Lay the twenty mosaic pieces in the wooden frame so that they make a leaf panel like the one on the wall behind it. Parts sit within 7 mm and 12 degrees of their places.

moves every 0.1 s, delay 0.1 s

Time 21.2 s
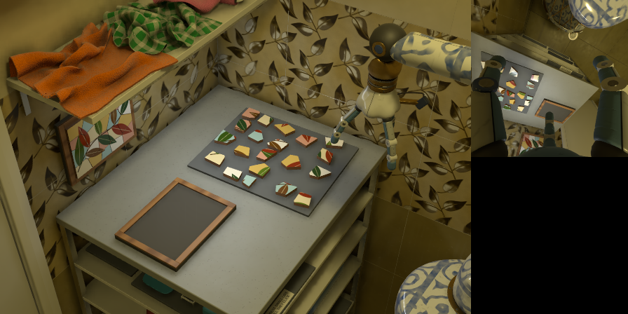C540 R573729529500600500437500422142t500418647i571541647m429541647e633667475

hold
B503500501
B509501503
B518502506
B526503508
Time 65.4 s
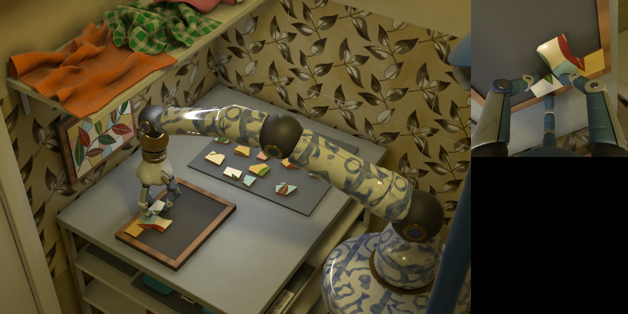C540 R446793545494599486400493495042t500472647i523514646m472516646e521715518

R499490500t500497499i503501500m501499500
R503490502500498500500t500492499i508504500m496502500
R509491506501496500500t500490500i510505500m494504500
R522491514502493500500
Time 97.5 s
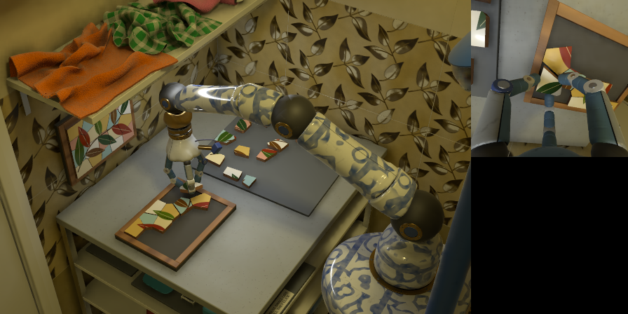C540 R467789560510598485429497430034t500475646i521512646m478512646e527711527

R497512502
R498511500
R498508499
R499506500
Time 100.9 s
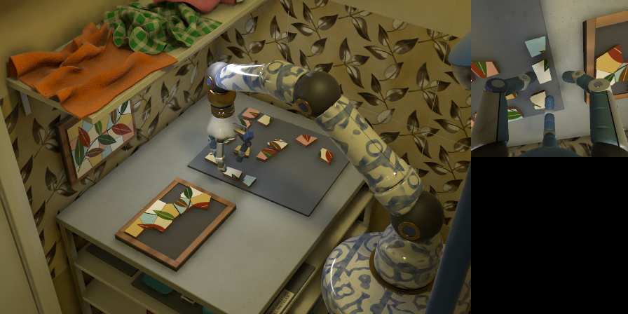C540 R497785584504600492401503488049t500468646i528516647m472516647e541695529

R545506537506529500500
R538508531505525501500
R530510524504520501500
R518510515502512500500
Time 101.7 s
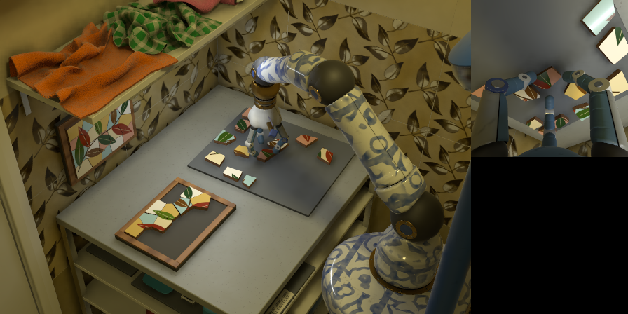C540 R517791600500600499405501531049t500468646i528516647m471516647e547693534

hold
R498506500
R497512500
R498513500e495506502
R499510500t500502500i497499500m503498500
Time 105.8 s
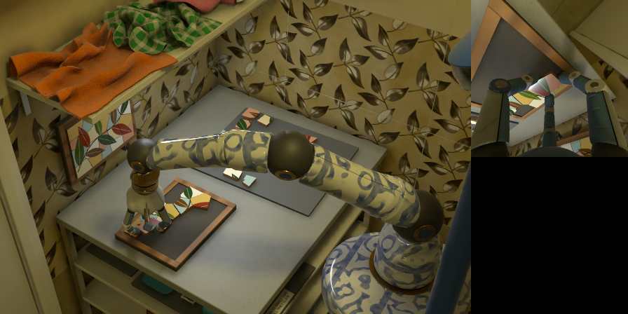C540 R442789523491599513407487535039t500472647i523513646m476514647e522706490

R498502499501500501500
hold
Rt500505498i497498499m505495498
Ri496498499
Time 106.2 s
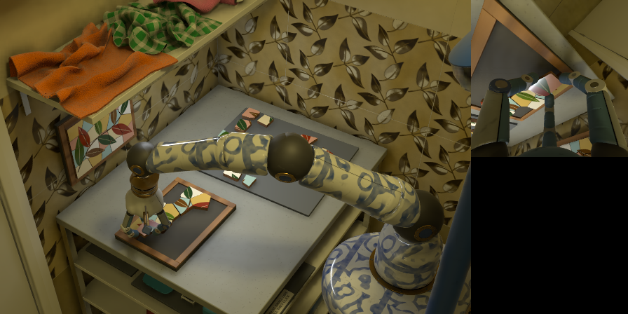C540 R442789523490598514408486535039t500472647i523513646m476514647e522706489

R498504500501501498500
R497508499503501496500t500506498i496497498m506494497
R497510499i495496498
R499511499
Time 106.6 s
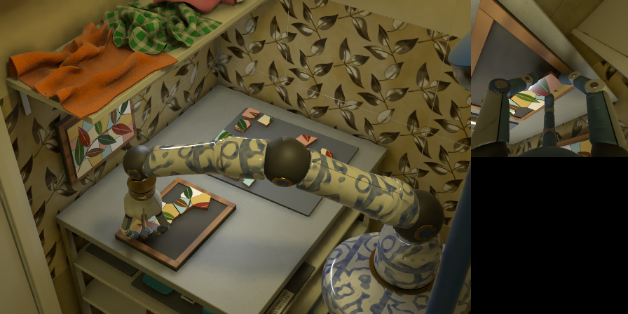C540 R442792523494598517407488536038t500472646i523513646m476513646e520709489

R499508500i496497499
R498506500
hold
R498502501t500505499i497498499m505496498
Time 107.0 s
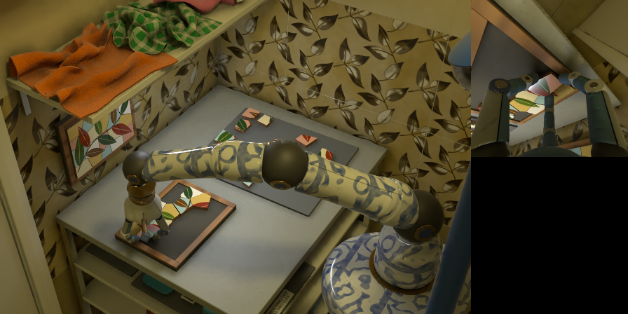C540 R442794523494598517407488536038t500472646i523513646m476513646e520710489

Rt500502500i499499500m502499500
Rt500499500i501500500m499500500
R498501500t500499500i501501500m499501500
Rt500498500i502501500m498501500
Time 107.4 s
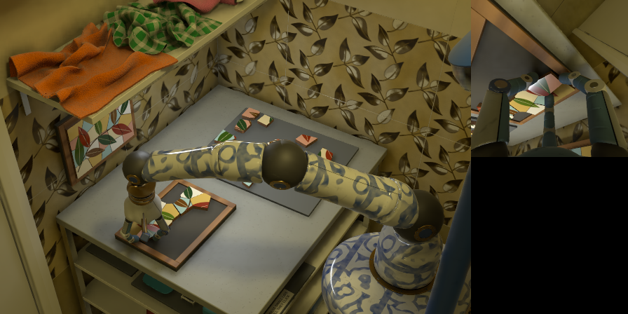C540 R442794523493598517407488536041t500470647i524513647m475514647e519710489

Ri502501500
Rt500498500
Rt500500499i502501500
hold
hold
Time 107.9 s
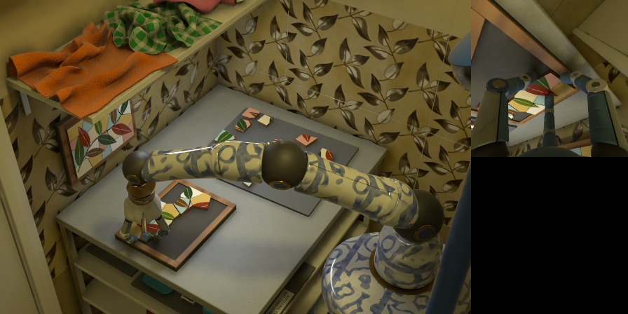C540 R442794523493598517407488536044t500469646i526514646m474515647e519710489

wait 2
R499499500t500499501m499501500
R499497500
R498493500i502502500m498501499
R499490500500500499500t500499500m499501500
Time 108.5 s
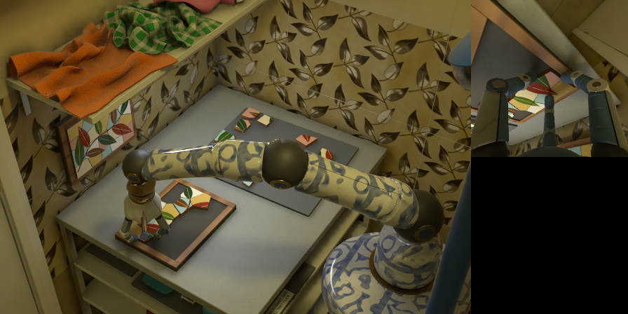C540 R441792523493598517407488536046t500468647i526515646m473516647e520710489

R503491502
R509493507500499499500i501501500
R521493515499497499500
R532493522499496499500
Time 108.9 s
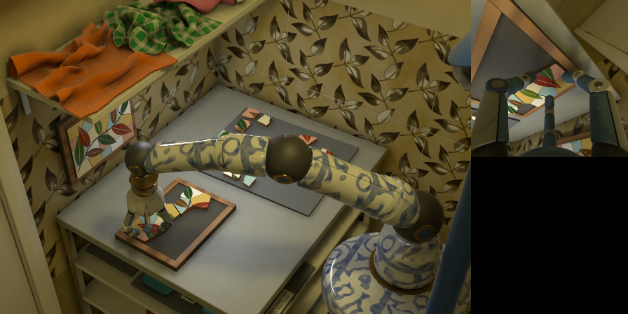C540 R449788528494599516406489533049t500467647i528516646m472516647e523704490

R541494528499495498500
R546496532498495497500
R549497534498495497500
R550497534498495498500
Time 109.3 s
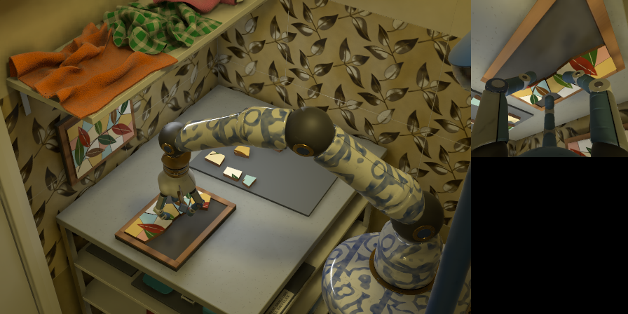C540 R470786541495599513404492526049t500467647i528516646m472516647e534691496

R549498534498494498500
R549499534498494497500
R549500533499495497500
R549500533499495497500
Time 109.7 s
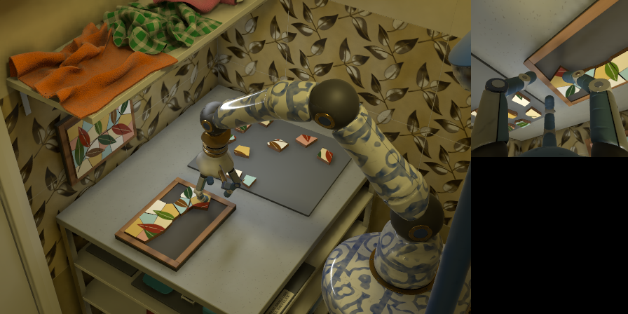C540 R489785553496599510402494518049t500467647i528516646m472516647e546682503

R549501534498494497500
R548501534498494498500
R549501533498495498500e518494515
R550501533498495498500e515496515
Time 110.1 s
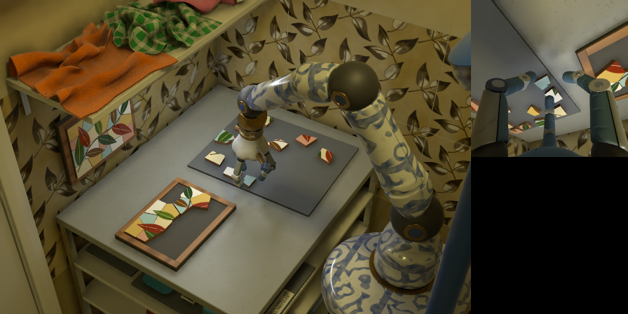C540 R511785568497600506401496510049t500467647i528516646m472516647e555678511

R549502533498494498500
R549502534498494498500
R549503534499495498500
R548504533499495498500
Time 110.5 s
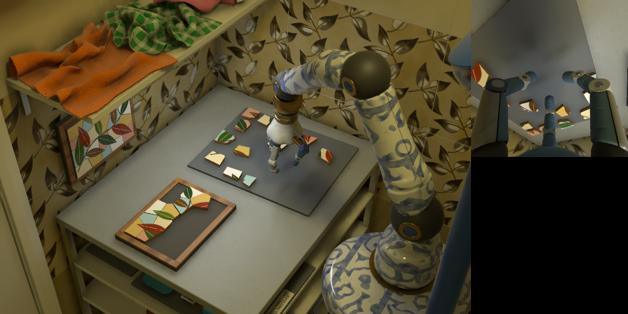C540 R534786582498600503400498501049t500467647i528516646m472516647e562677518

R548505532498494498500
R546506531498494498500
R539507527499495498500
R530507521500497498500
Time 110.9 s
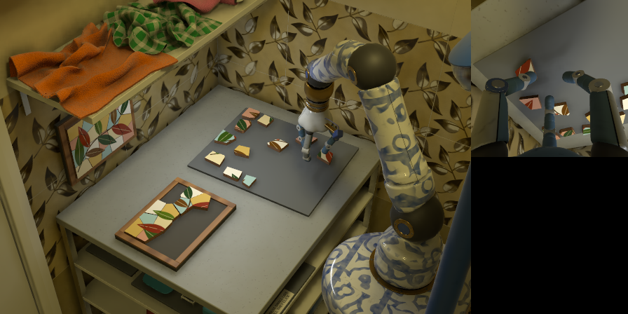C540 R554788595500600500400500493049t500467647i528516646m472516647e566680528

R520507513500498499500
R510507507
R503504503
hold
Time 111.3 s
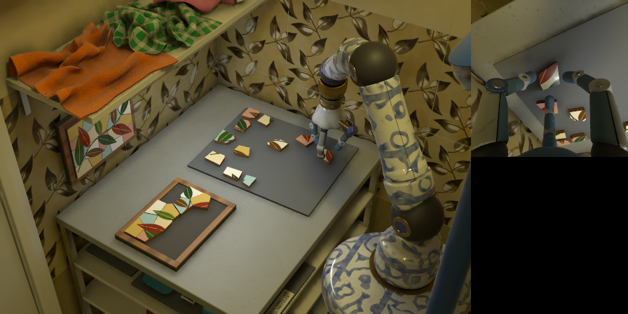C540 R560791599500600500400500491049t500467647i528516646m472516647e567681532

hold
hold
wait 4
R498506499499499500500
R498511499
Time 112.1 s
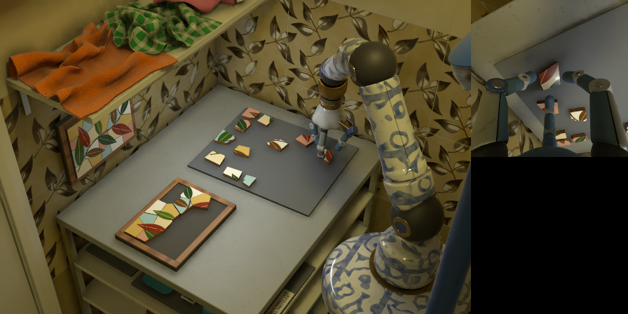C540 R560791599500600500400500491049t500467647i528516646m472516647e566682533

R499512500
R499510500t500503500i498499500m503498500
R499507500t500505500i496498500m505497500
R499504500t500505500
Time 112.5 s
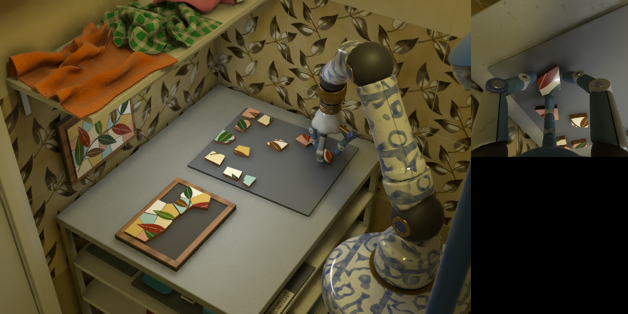C540 R560796599500600499401500490045t500470647i527516646m474515647e565683535

Rt500505500i496497500m505497500
Rt500500499i496497500m501500500
Rt500501500i500499500m502499499
Rt500505498i496497498m506496497
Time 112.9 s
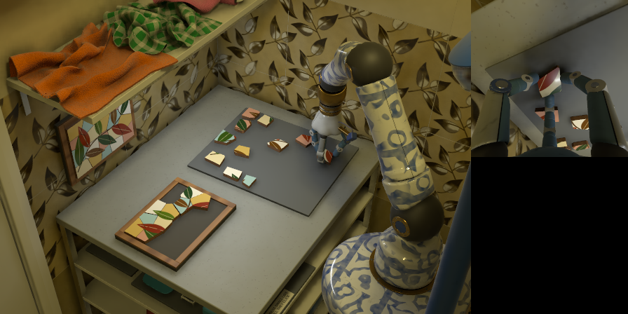C540 R560796599500600499401500490041t500471647i524514647m475515647e565683535

Rt500508498i494497497m509494496
Rt500507498m508495497
Ri494497498
R498498500
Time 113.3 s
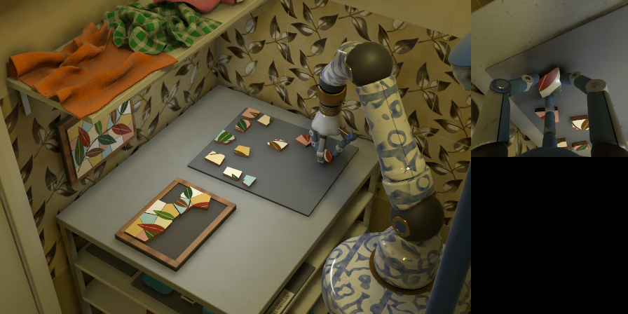C540 R560796599500600499401500490039t500473647i523514646m477515646e565683535

R498496500m507494497
R499492499
R499489499
R495489497500498500500
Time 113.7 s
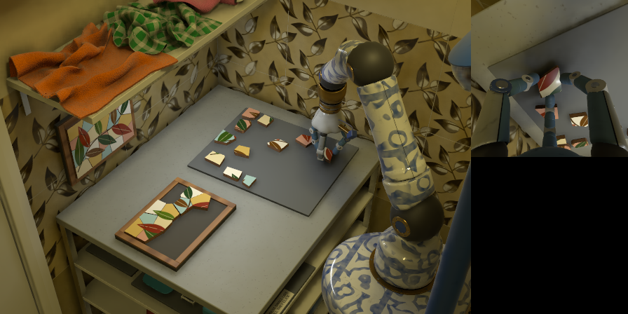C540 R560793599500600499401500490039t500472647i523514646m477514646e566682534

R488489493500495500500
R476489484501488500500e497493484
R464490476502482500500
R454491470503477500500
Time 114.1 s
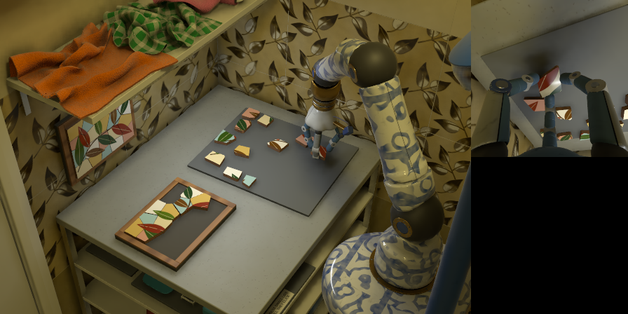C540 R548788591500600501405500469039t500472647i523514646m477514646e565679527

R449492467503474500500m506493498
R446494464502472499500
R446496464502472499500
R446497464503472499500
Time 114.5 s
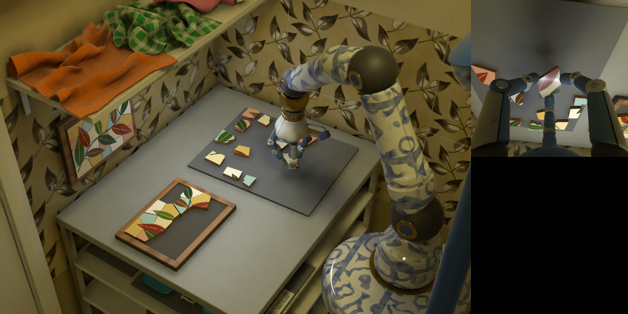C540 R528785578500600505422503437039t500472647i523514646m476514647e563676518

R446497464503472499500
R446499464503473499500
R446500464503473499500
R446500464503472499500
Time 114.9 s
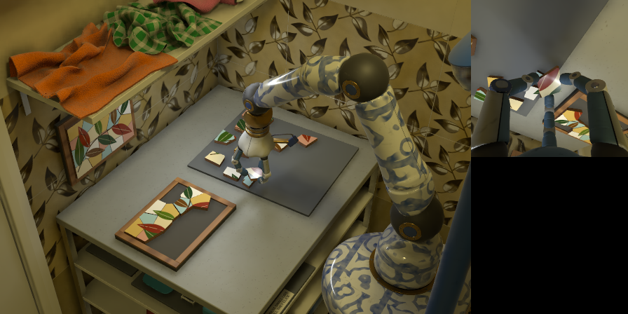C540 R504784563499600510455508411039t500472647i523514646m476514647e557678513

R446502464503472498500e478509489
R446504465503473498500
R448505466503475498500
R456506471503478498500
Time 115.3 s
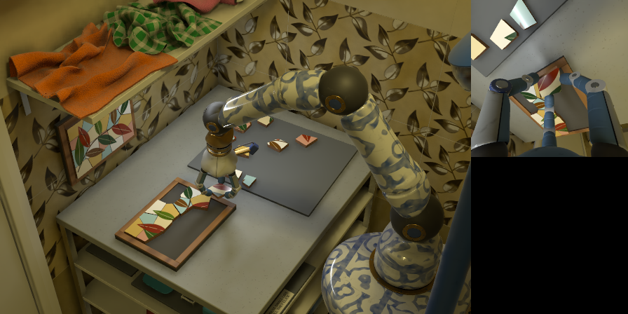C540 R479786547498599514499514401039t500472647i523514646m476514647e546683509

R465507477503482498500
R478508485502489499500
R488508492501494500500
R494505496
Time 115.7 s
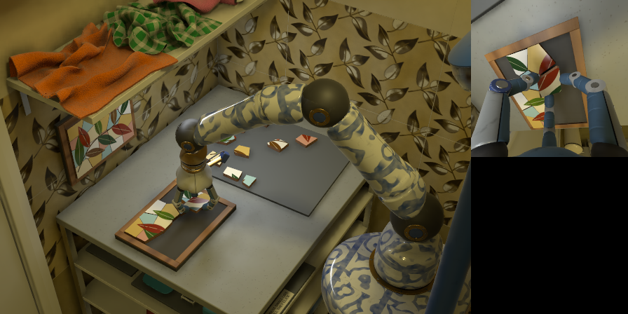C540 R471788541497599516514516402039t500472647i523514646m476514647e539688508

hold
hold
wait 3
R499501501
hold
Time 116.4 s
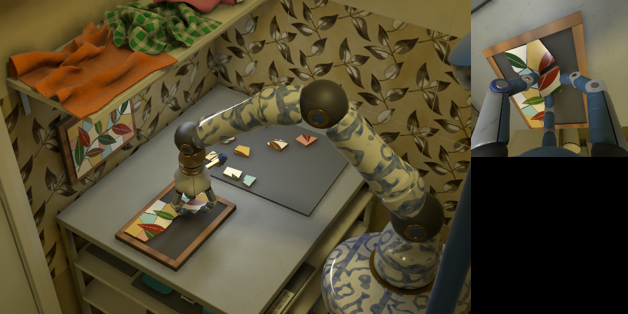C540 R471789541497599516514516402039t500472647i523514646m476514647e539688508

hold
Ri496496499m507494497
hold
R499502499
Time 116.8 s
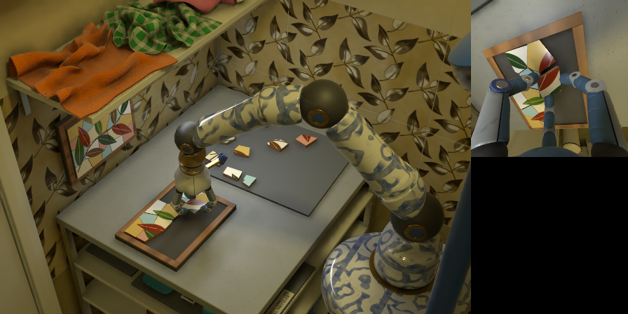C540 R471789541497599516514516402039t500472647i523513646m476514647e539688508

R500504499501498500500
R501507499501497501500
R500510499501498501500
R499512499
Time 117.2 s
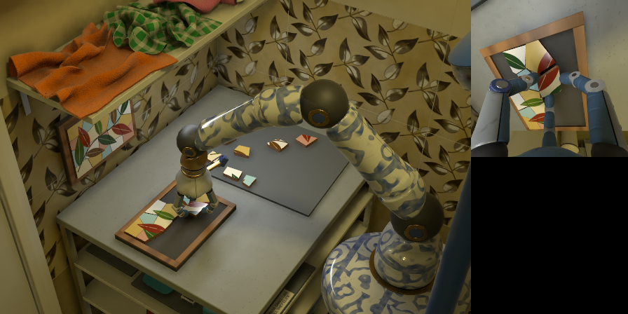C540 R471791541496598517517518403039t500472647i523513646m476514647e539688508

R498510499
R499506500
R498503501
R498501501500501500500t500505498i496498498m505496498
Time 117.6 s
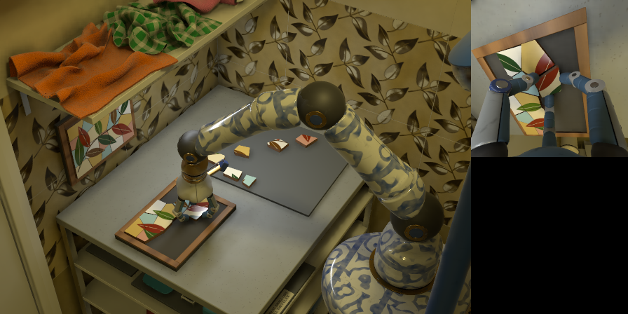C540 R471794541496598517517518403039t500472647i523513646m476514647e538689508

R498501500t500502499i499499499m502499499
Rt500499500i501500500m499500500
Rt500499500i501501500m499500500
Rt500498500i502501500m498501500
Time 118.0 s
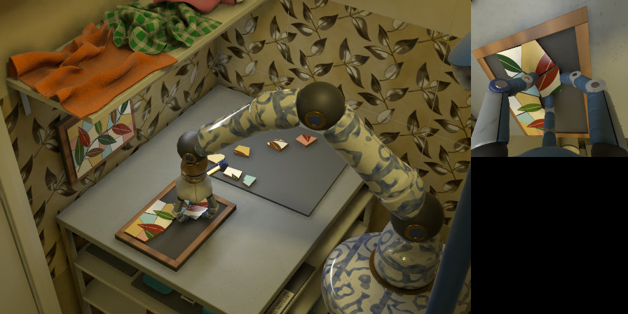C540 R471794541496598517516518403042t500470647i525514646m475515647e538689508

Rt500498500i502501500m498501500
Rt500498500i503501500m497501500
Ri502501500m498501500
hold
hold
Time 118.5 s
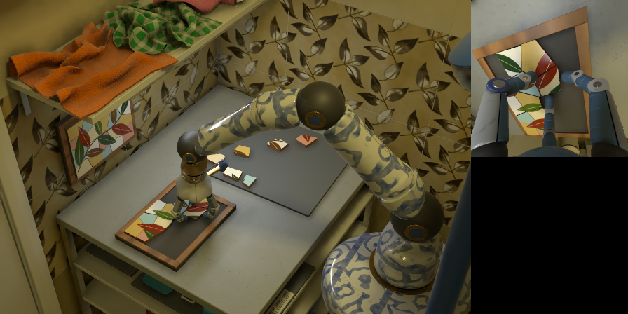C540 R471794541496598517516518403047t500468647i527515646m472516647e538689508

R499499500t500499500i501501500m499501500
R499496500
R498492500
R499490501t500504500i498499500m503498500
R500491505500502500500t500509500i493496500m508495500
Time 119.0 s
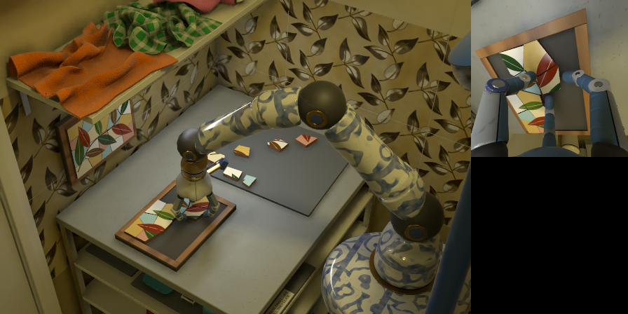C540 R471791541495598517516518403049t500467647i528516646m471517647e539688508

R502492511500506501500t500513500i490494500m511494500
R505492525500512503500t500513500i490494500m511493500
R509492539499518504500t500506500i490494500m506497500
R512493550499524505500t500505500i496498500m506497500
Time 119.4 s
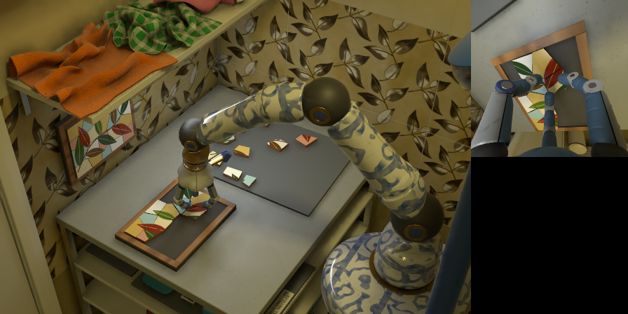C540 R474787552495598518498518402022t500482647i517510647m483510647e542687511

R514494556499527506500t500501499m502499499
R514496559499528507500t500505498i496498498m506496497
R514498560499528507500t500501500i498499500m502499500e501507520
R515499559499528507500t500503500i497498499m504498499e499509521
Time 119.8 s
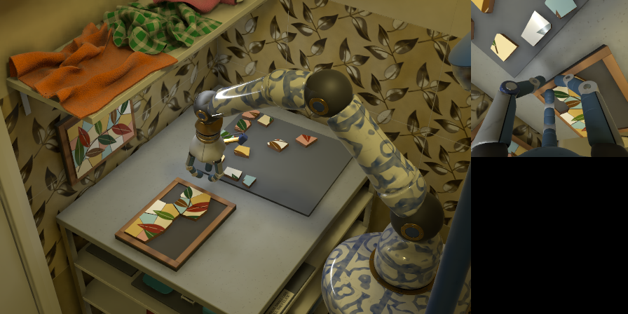C540 R480785574493598518462514409014t500485646i514508646m487507646e543689520

R514499558499528507500t500504498i495497497m506497497e500511524
R514500559498528508500t500499500i500500501m499500500e500514528
R514501559498528508500t500498501i501501501
R514502559498528507500
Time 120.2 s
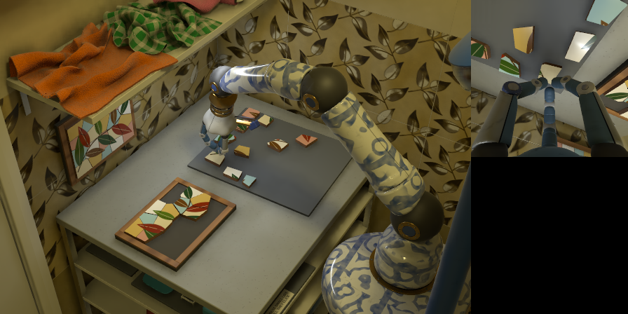C540 R487784600490598519426505433009t500487645i511507645m490506645e542696532

R514503559498527507500
R514505557498527508500
R514506555498526508500
R511507547499522506500
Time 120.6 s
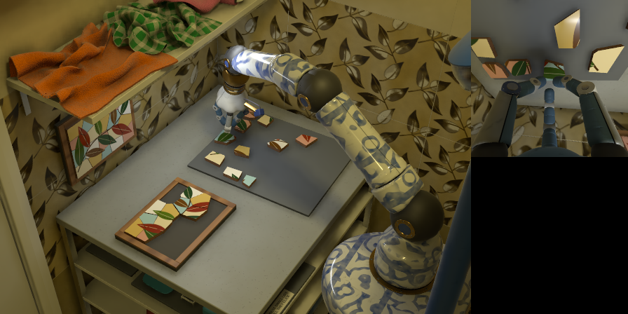C540 R494786625488597520405494469014t500485647i513508646m487507646e543708547

R508508538499518505500
R504508524499512504500
R502508513500506502500
R500505505
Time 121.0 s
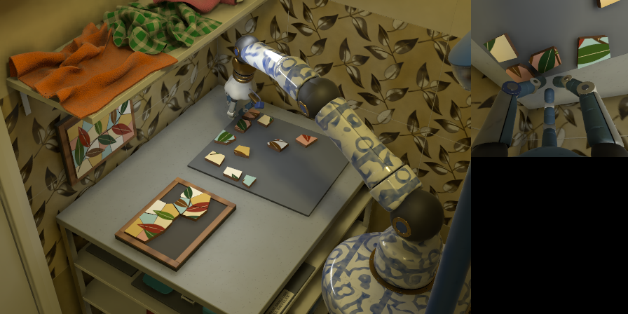C540 R498789640486597520401487493014t500485647i513508646m487507646e545719556

R499502501
hold
hold
hold
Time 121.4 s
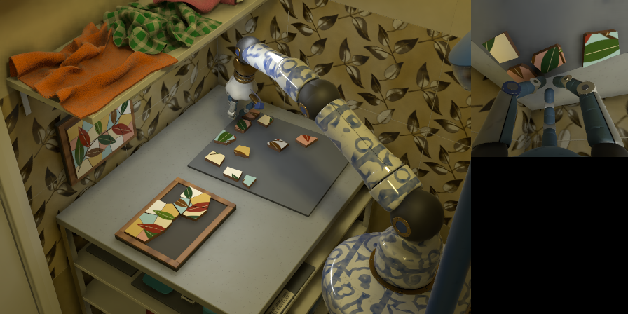C540 R498790640486597521401487493014t500485647i513508646m487507646e545719556

hold
R497505504
R495510507
R495513507
R496511504
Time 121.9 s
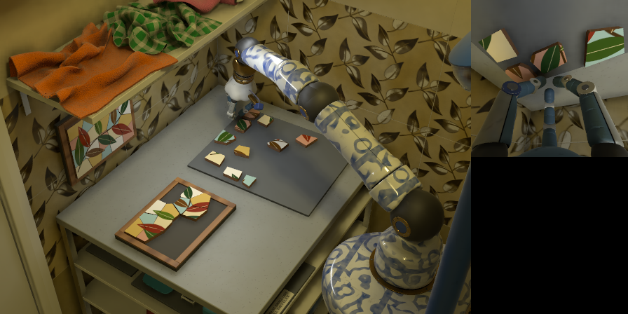C540 R497792642486597521401488493014t500485647i513508646m487507646e545725558

R498509502
R498506501
R500503499
R502501495
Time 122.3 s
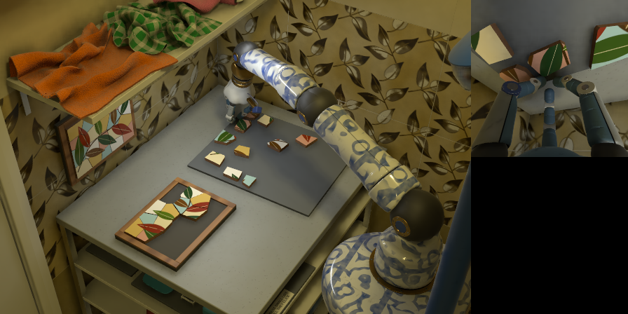C540 R497795643486597521401487493014t500485647i513508646m487507646e545727559

R504500492
R506500489500501500500
R507501487
R507501486500500500500
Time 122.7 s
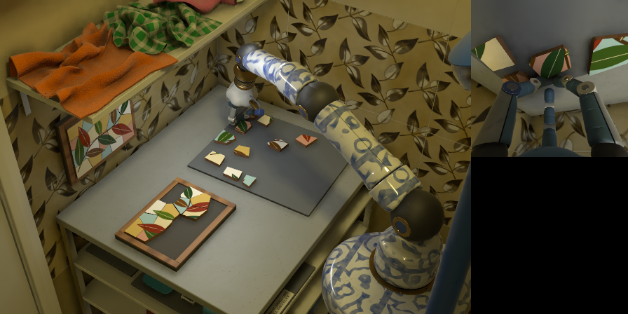C540 R499795639486597521401487493014t500485647i513508646m487507646e545718554

R506500489
R505500492
hold
hold
